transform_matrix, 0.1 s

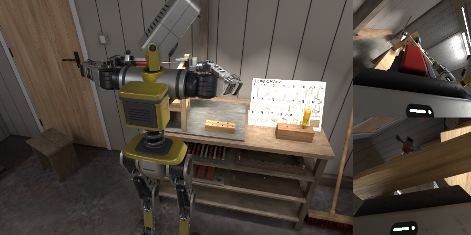R 528 45 1119, -15 99 0, -10 -2 -99, 78. L 536 266 1137, 16 -99 1, -70 -11 70, 42. Base. Camera -804 -376 1620, 80 27 -53, 29 -96 -4
right matrix: 0.983 -0.105 -0.154 0.528 0.153 -0.019 0.988 0.045 -0.106 -0.994 -0.003 1.119; gripper: 0.078
left matrix: 0.695 -0.701 0.158 0.536 0.117 -0.106 -0.987 0.266 0.709 0.705 0.009 1.137; gripper: 0.042
base: 0.000 0.000 0.000

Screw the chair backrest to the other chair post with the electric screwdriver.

right matrix: 0.987 -0.044 -0.154 0.534 0.153 -0.007 0.988 0.046 -0.045 -0.999 -0.001 1.132; gripper: 0.074
left matrix: 0.695 -0.702 0.157 0.536 0.119 -0.104 -0.987 0.266 0.709 0.705 0.011 1.138; gripper: 0.032
